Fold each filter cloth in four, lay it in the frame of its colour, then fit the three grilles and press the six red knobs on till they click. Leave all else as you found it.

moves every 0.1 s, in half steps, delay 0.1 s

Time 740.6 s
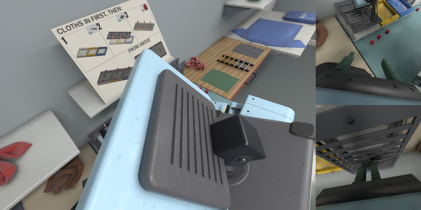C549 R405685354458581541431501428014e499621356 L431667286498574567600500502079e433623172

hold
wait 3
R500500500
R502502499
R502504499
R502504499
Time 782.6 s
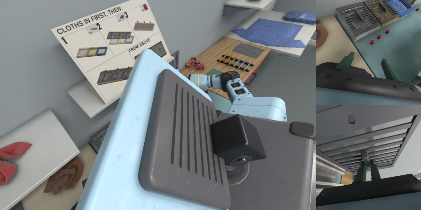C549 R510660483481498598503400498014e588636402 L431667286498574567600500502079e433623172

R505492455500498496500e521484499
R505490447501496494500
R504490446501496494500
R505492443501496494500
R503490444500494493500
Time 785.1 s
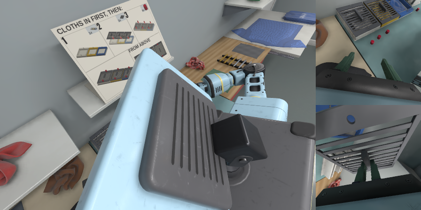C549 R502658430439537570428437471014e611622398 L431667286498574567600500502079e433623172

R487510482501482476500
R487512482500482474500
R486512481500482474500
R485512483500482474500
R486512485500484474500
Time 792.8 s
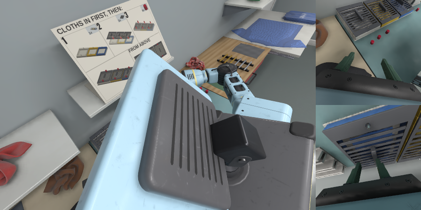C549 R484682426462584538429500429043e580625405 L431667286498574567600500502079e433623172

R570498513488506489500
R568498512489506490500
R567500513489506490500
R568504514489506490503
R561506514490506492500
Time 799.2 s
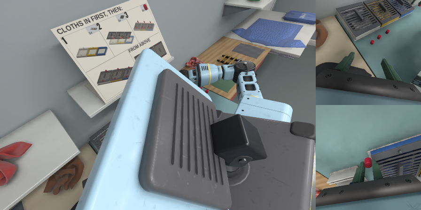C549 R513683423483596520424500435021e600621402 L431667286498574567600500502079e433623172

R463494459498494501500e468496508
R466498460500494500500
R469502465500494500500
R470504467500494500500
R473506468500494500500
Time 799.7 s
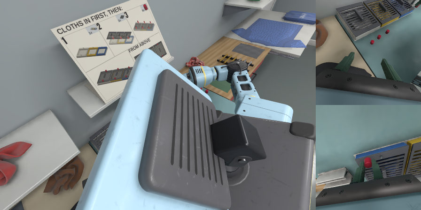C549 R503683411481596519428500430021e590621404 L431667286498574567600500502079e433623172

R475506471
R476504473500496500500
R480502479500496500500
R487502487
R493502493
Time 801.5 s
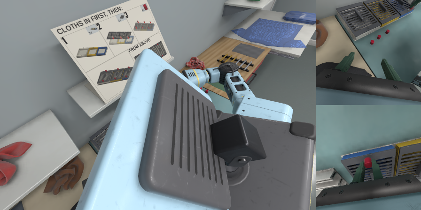C549 R494685407481597518431500428021e581623405 L431667286498574567600500502079e433623172

R494506506
R498506504502498499500
R499504503
R500502500500500500500
hold
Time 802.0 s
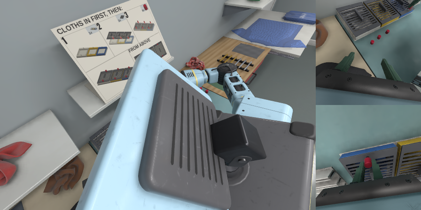C549 R493686409481596518432500427021e580624405 L431667286498574567600500502079e433623172

R500500500
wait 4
R500502500
R500504500
R500506500
R500506500
R500506500
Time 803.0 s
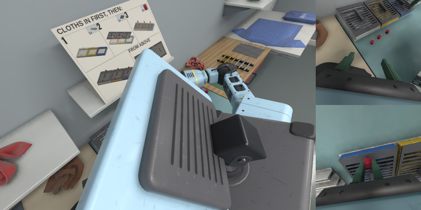C549 R493687409481596518432500427021e580624405 L431667286498574567600500502079e433623172

R500506500
R500508500
R500506500
R500506500
R500506500
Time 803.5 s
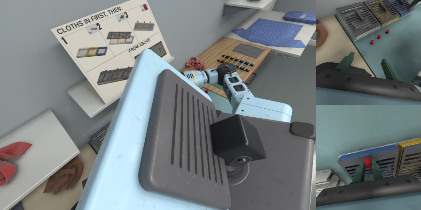C549 R493689409481596518432500427021e580625405 L431667286498574567600500502079e433623172

R500506500
R500506500500502500500
R500506500
R502508499
R502510499
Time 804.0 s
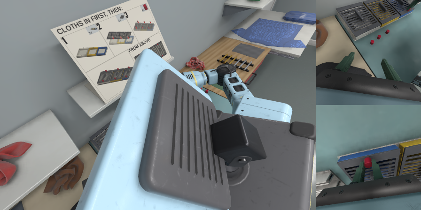C549 R493690409481596518431500428021e580625405 L431667286498574567600500502079e433623172

R500500500
hold
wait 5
R502498499
hold
hold
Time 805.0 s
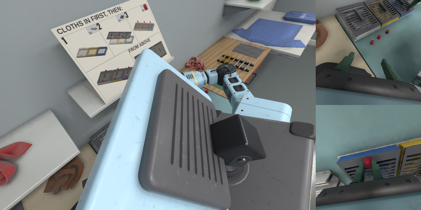C549 R493690409481596518431500428021e580626405 L431667286498574567600500502079e433623172

hold
hold
hold
hold
hold
R500496500
hold
hold
R502494499
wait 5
R500496500500500500517
hold
R502498499
hold
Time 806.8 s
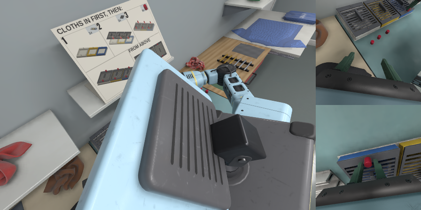C549 R493689409481596518431500428038e580625405 L431667286498574567600500502079e433623172

R500502500
hold
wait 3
R500498500
R502490499
R503482498500500500505
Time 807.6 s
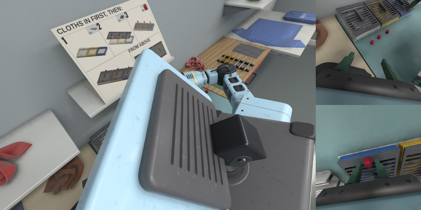C549 R493689409481597518431500428038e580625405 L431667286498574567600500502079e433623172

R504474500
R510470501501500502505
R523474507504502502500
R537480517504504502500
R552488527506506506500
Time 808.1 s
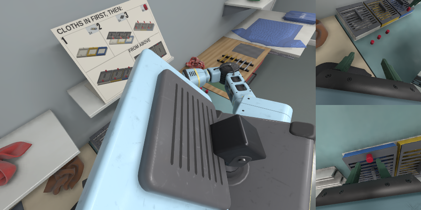C549 R496683409480596520431500428045e583623405 L431667286498574567600500502079e433623172

R566494534509508506500
R575500541510510508500
R576502542510510508500
R578502541510510508500
R578502541510510508503
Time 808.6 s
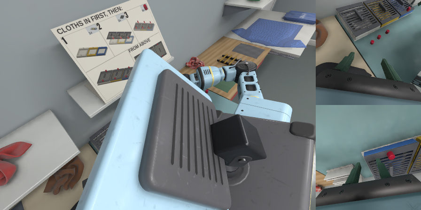C549 R515681420475592530425501434045e608620399 L431667286498574567600500502079e433623172

R578502541510510508500
R576504542510508508500
R576502542510508508500
R575502541510510508500
R571504538510510508500e551488461
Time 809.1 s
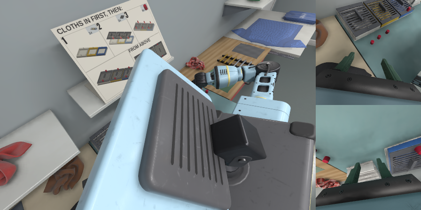C549 R537682431471587540419501441048e626615388 L431667286498574567600500502079e433623172

R567508536509508506500
R563510534509508506500
R561514533508508505500
R558516532508508505500
R557514531509508504500
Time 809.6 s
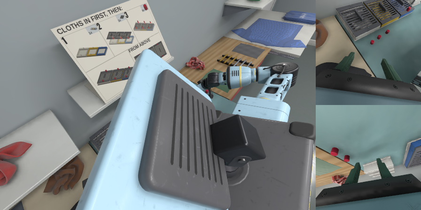C549 R553684440470582549415500447048e634612381 L431667286498574567600500502079e433624172

R558514530509508504500e521496477
R556514529508508505503e520502478
R553514528508506505500e518502479
R549514526508506505500
R540508522507506503500
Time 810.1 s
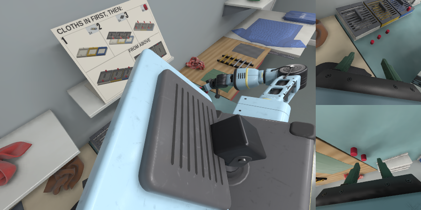C549 R570689449470576558411500454051e640612374 L431667286498574567600500502079e433623172

R527506514504504502500
R516504507
R508502505
hold
hold
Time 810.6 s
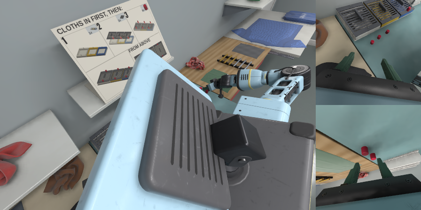C549 R575690452470574560410500456051e641611373 L431667286498574567600500502079e433623172

hold
hold
R500502500500500500496
R502508499
R503514501500502500494
R504520500
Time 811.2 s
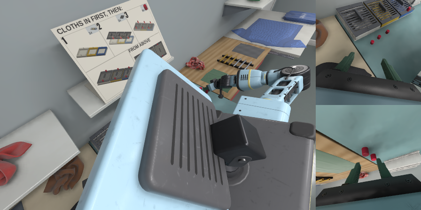C549 R575691452470574560410500456042e641611374 L431667286498574567600500502079e433623172

R504524500
R503526501
R500524500502500499497
R500520500
R500514500
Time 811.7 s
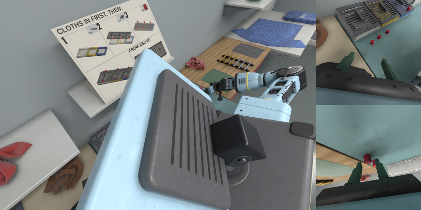C549 R576698452471574561410501457038e639614375 L431667286498574567600500502079e433623172

R500508500
hold
hold
hold
R500500500500500500487
hold
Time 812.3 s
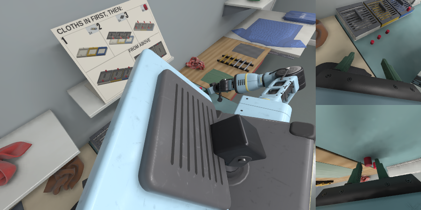C549 R576699452471574561410501457038e639614376 L431667286498574567600500502079e433623172

hold
hold
R500500500500500500488
hold
hold
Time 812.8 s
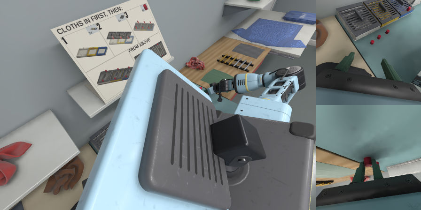C549 R576699452471574561410501457021e639614376 L431667286498574567600500502079e433623172

hold
R500500500500500500490
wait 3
R500498500
R500496500
R499490498
R496482498
R495474496
R490466495e506494491
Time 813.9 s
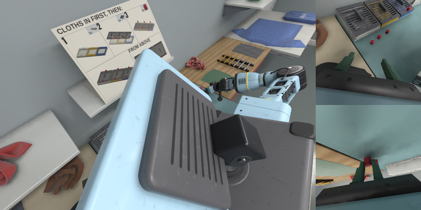C549 R575695451471574561410501457021e640613375 L431667286498574567600500502079e433623172

R477462493498498501500e504494495
R463464490498496501500e500498500
R445472487500494500500
R428476486500492500500
R418476485500492500500
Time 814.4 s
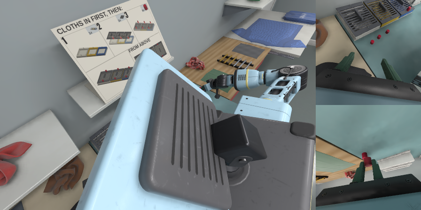C549 R565687449469574559411500453021e639612375 L431667286498574567600500502079e433623172

R414478483500492500500
R413478481500492500500
R411478482500492500500
R411480482500490500500
R412480484500490500500
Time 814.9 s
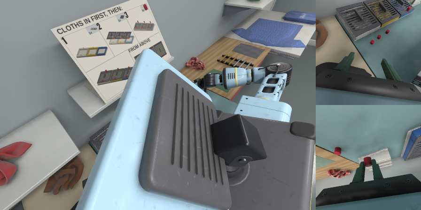C549 R539680444464574556416500446021e628615387 L431667286498574567600500502079e433623172

R412482484500492500500
R412484487500492500500
R410490488500492500500
R409494491500492500500
R410498492501492502500
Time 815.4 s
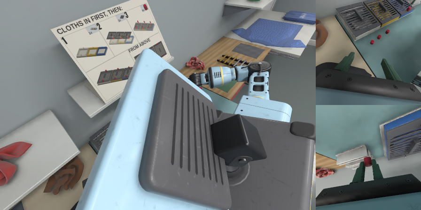C549 R515677440460575553420500439021e611620398 L431667286498574567600500502079e433623172

R410500495501492502500e425506530
R410502495500494500500
R410498495500494500500
R413502493500492500500
R416504494500492500500
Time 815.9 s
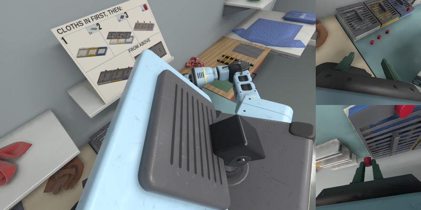C549 R492677439457574551424500435021e594621404 L431667286498574567600500502079e433624172

R425506497500494500500
R434506501501496502500
R444508502501496502500
R453512504502496499500
R455512504502496499500
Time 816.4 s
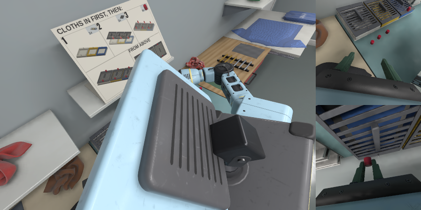C549 R474679438454574549427500431021e576624405 L431667286498574567600500502079e433624172

R457512503500496500500
R460512504
R463512504500498500500
R469510503501496502500
R478506502
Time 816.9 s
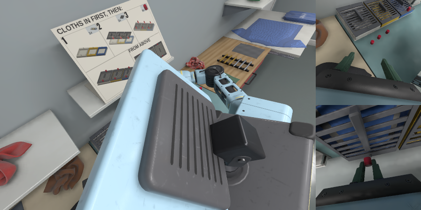C549 R463682439453574547430500429021e565626405 L431667286498574567600500502079e433624172

R489502502
R496500500
hold
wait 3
R498500501
R497500502
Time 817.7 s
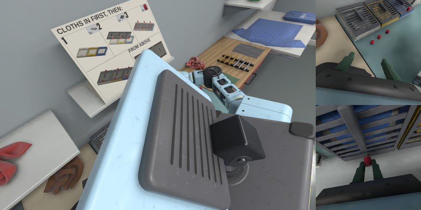C549 R460683440452574547430500428021e562627404 L431667286498574567600500502079e433624172

R494500506
R491502508
R487502510
R487504510
R489504512
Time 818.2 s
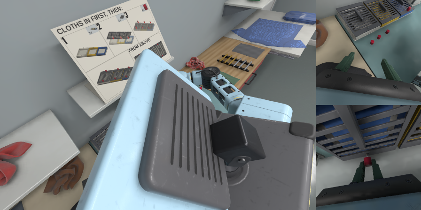C549 R458683442452574547430500428021e560627404 L431667286498574567600500502079e433624172

R489506509
R492506505
R498504504
R499504503
hold
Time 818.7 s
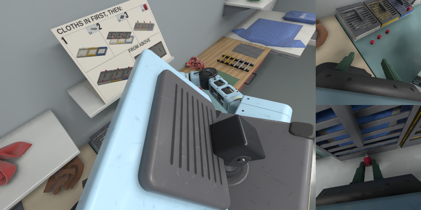C549 R456685444452574547430500428021e557628403 L431667286498574567600500502079e433624172

hold
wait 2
R500502500499500498500
R500504500
R500504500
R500506500
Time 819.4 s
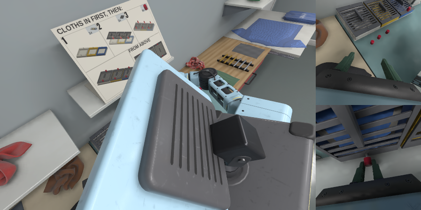C549 R456686444452575547430500428021e556628403 L431667286498574567600500502079e433624172

R500508500
R499508498502502499500
R499506498
R500506500500500500500
R500506500
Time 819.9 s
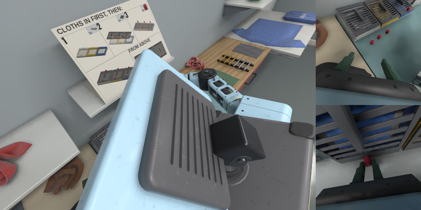C549 R456687444453574548430501429021e555629402 L431667286498574567600500502079e433624172

R500506500
R500506500
R500506500
R500506500
R500508500
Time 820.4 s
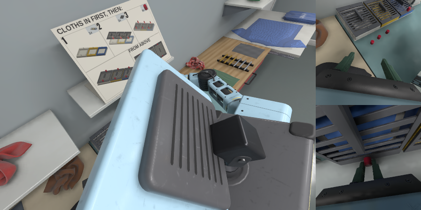C549 R456689444453574547430501429021e555630402 L431667286498574567600500502079e433624172

R500512500
hold
R498502501
hold
hold
hold
